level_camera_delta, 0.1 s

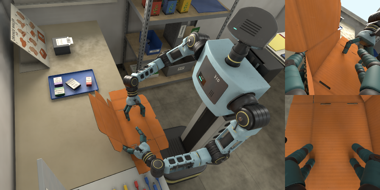R 85 1017 634, 21 82 -53, -93 0 -37, 80, tips 19 -48 131, 19 48 131, -19 47 132, -19 -49 131. L 62 971 462, -57 26 78, 65 -44 62, 106, tips 19 60 131, 19 -62 130, -19 -62 131, -19 60 131. Base. Camera 1794, 10 78 62, 99 -13 0

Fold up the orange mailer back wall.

R501513500501499494501t500500500i500500500m500508501r500501500 L510511511478503508486i500509502m500505501r500501500 B500500500
